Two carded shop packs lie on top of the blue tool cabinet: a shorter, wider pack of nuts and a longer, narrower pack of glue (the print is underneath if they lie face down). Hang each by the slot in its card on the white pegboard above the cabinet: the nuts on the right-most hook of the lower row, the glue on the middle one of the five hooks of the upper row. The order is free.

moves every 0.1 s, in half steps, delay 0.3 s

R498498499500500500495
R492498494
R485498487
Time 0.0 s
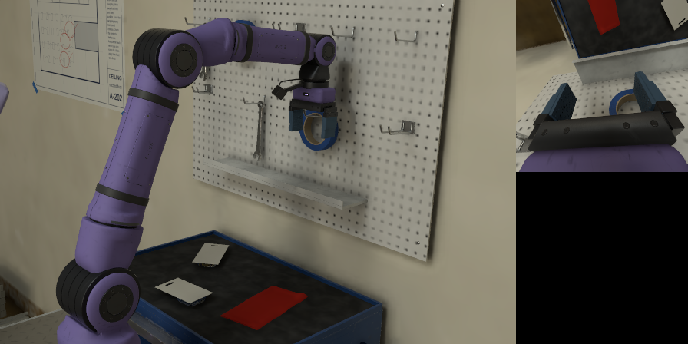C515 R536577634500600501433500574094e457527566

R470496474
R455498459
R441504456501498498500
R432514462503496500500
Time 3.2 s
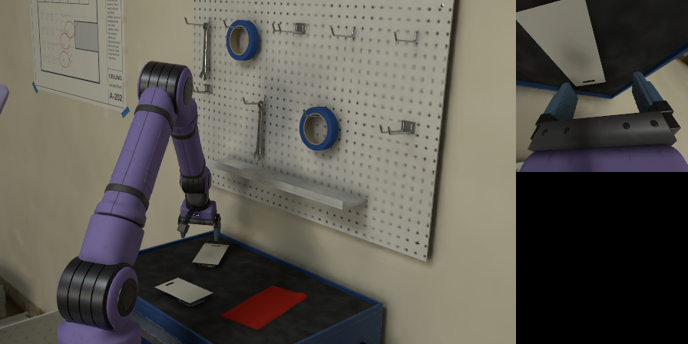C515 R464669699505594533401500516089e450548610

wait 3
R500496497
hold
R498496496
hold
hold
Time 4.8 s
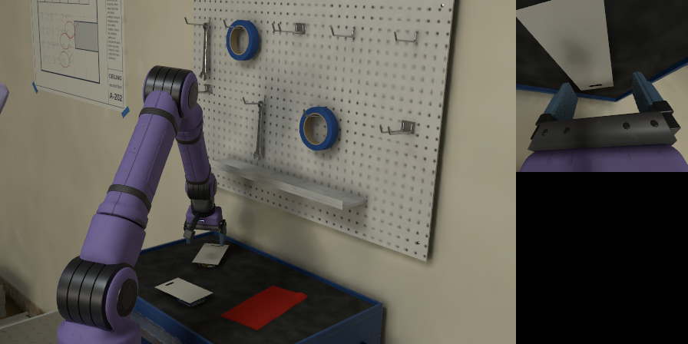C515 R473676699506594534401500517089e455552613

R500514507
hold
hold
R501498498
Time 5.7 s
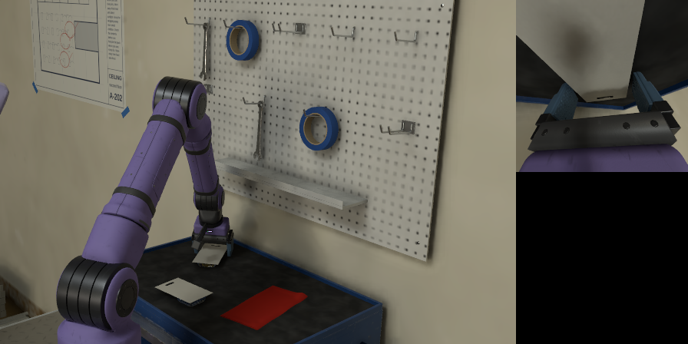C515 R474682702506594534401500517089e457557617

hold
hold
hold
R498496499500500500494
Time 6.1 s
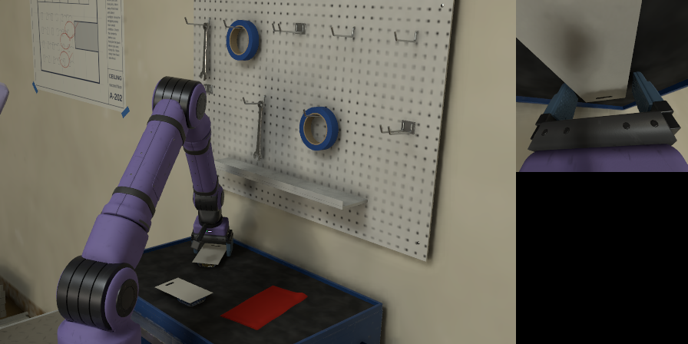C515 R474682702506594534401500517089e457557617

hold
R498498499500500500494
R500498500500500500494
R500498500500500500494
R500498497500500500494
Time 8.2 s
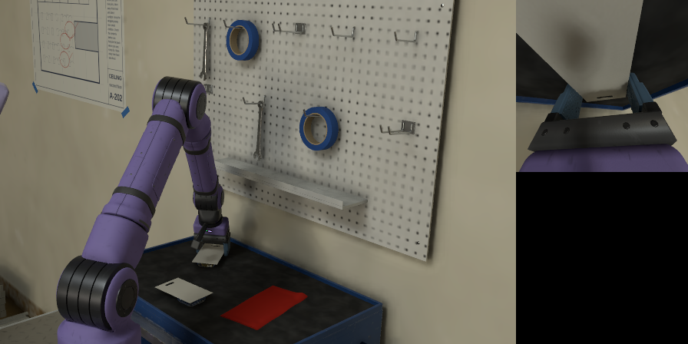C515 R474681702506594534401500517073e457556617

R475426463502506497500
R484414457505508493500
R496408453509512491500
R504404452510514490500
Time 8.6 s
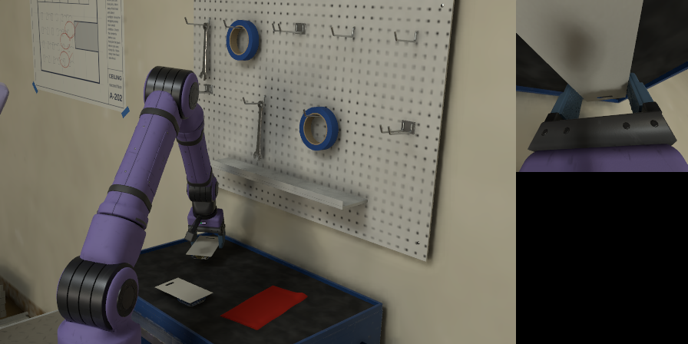C515 R469670696508594535402501519073e450547609

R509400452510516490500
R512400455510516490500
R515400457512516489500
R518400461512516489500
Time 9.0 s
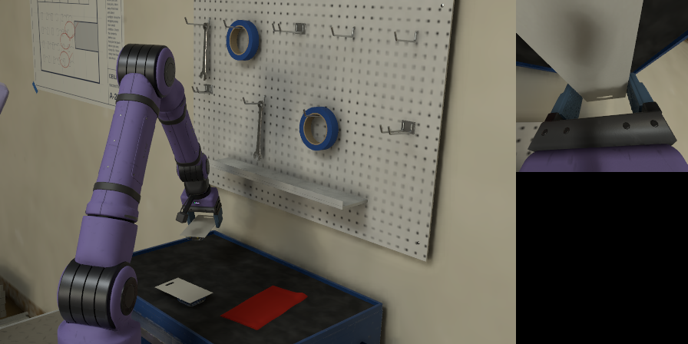C515 R469649686518590540404506529073e439534592

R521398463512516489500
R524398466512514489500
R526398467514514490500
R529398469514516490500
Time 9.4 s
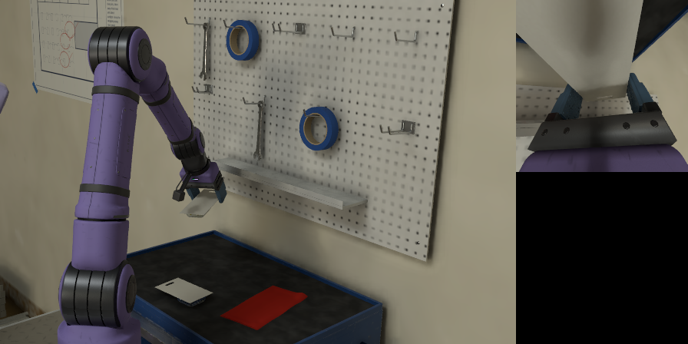C515 R474625677531583546410510542073e430526574

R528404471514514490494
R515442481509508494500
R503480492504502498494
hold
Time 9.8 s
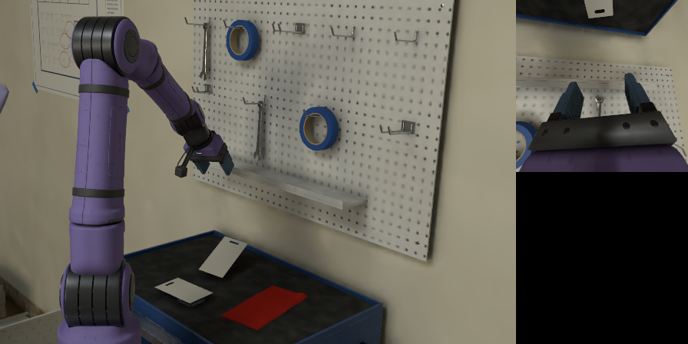C515 R479606671540577550415511551061e429522558

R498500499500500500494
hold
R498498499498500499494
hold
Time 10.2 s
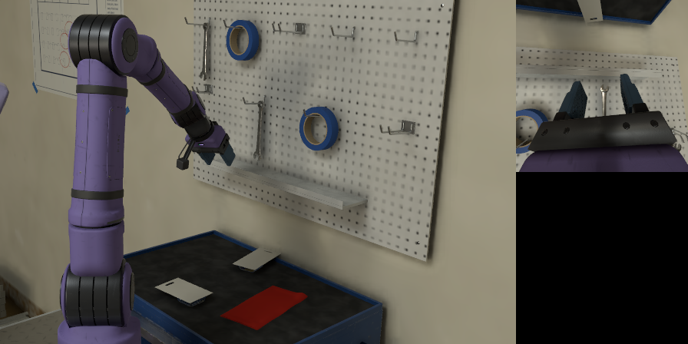C515 R480604670541576550415511552049e429521556

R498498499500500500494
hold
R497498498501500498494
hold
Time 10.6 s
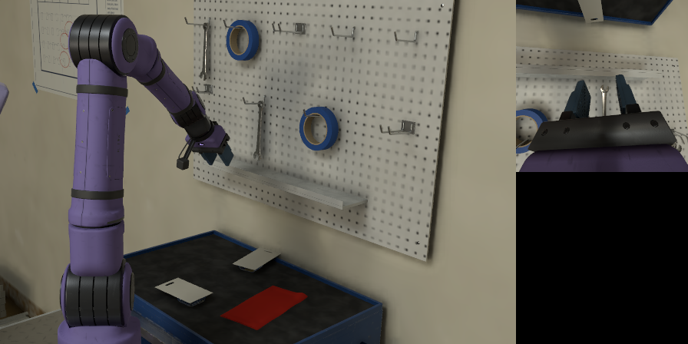C515 R480604670541576550415512552037e429521556

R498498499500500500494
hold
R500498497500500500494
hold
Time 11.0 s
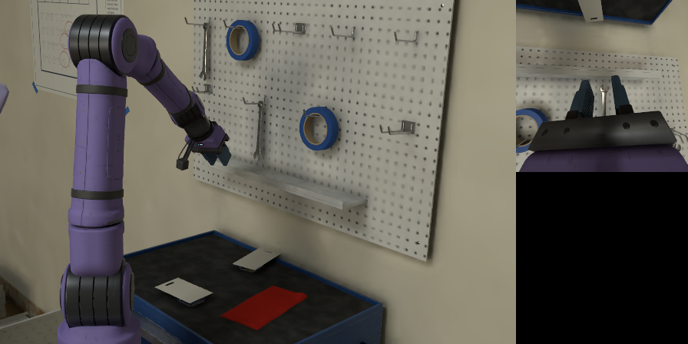C515 R480604670542576550415512552025e429521556

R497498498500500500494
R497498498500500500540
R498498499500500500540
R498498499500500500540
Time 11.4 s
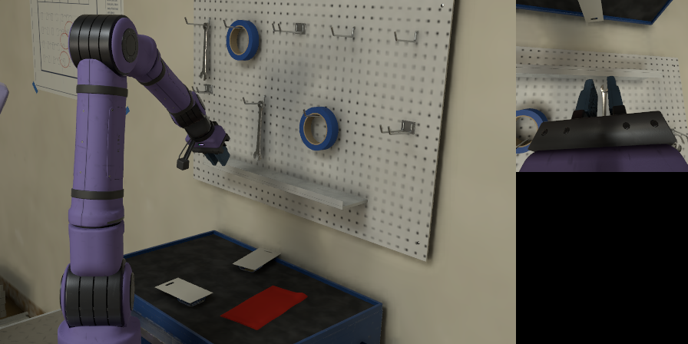C515 R480604670541576550415512552013e429521556

R498498499500500500540
R497496498500500500535
hold
hold
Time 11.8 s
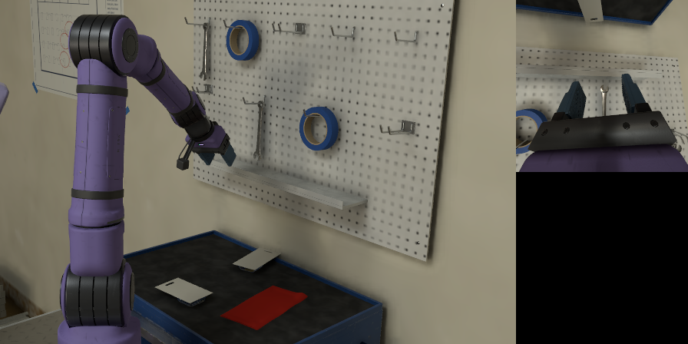C515 R480604670541576550415512552080e429521556

R500498497
hold
hold
hold
R500512500500500500495
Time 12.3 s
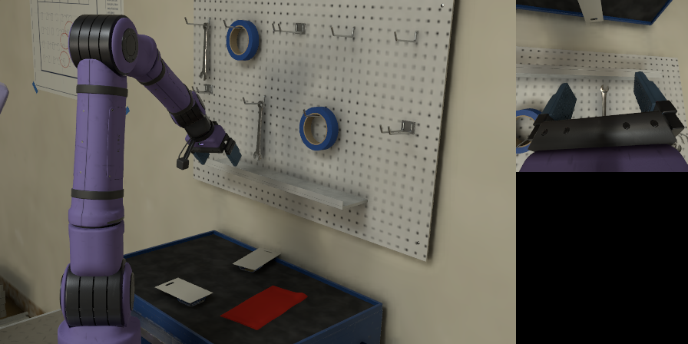C515 R480604670541576550415512552094e429521556

R506528502499500502500
R512554504497500505500
R519576504494500508500
R523592506493500510500
R524600507493500510500
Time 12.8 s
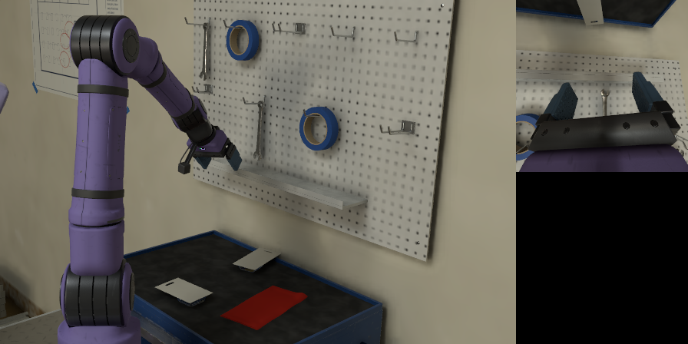C515 R482611671540577549415511552089e429522561

R527604507493500510500
R527602507495500511500
R525600506495502511500
R525602506493502510500
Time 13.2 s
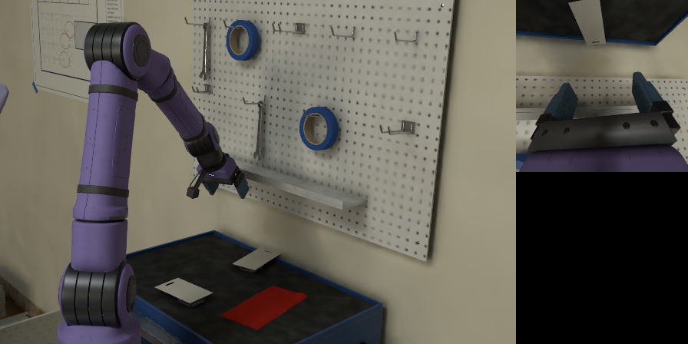C515 R488635673533583544415507552089e434527577

R525602506493500510500
R525600506493500510500
R523584506494500508500
R518570505494500508500
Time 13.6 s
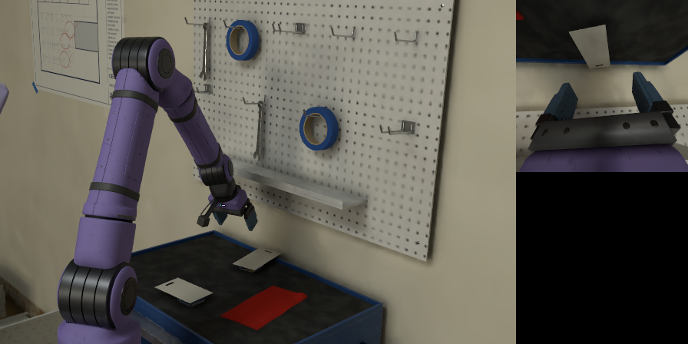C515 R494655674528587540415503552089e445535592

R512548501
R507528500498500503500
R501510498
hold
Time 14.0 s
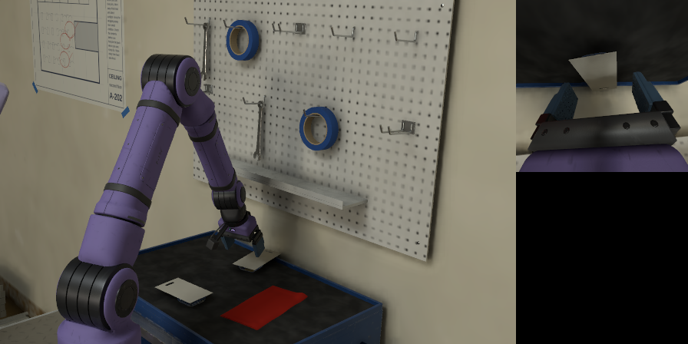C515 R498672676523590536415500552089e456544602

hold
R498498499
hold
hold
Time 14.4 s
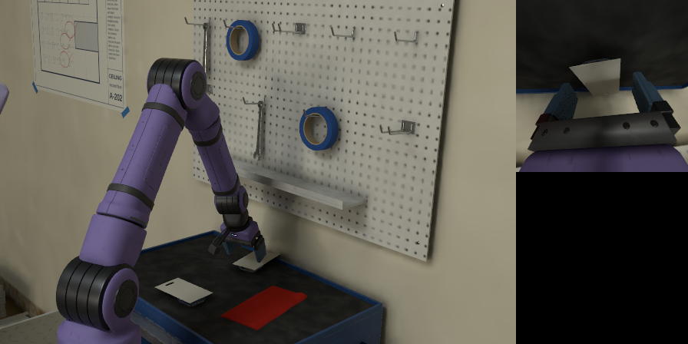C515 R498673676522591536415500552089e457545602

R501504498496500502500
R504512501494500505500
R510524507491502506500
R515530510491502506500
R512528514495500504500
R511522515
R505514513
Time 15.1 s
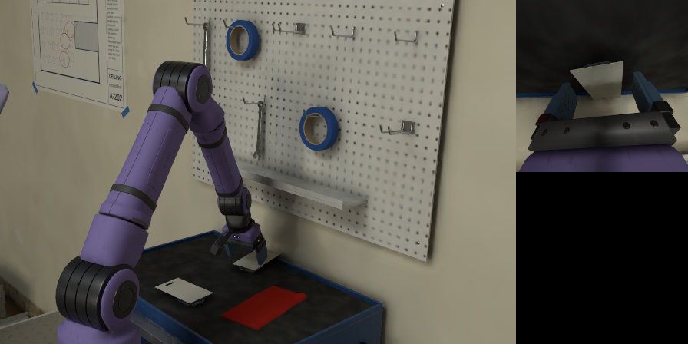C515 R500677677519593531415500553089e462549606

R503508507
R502502501
hold
hold
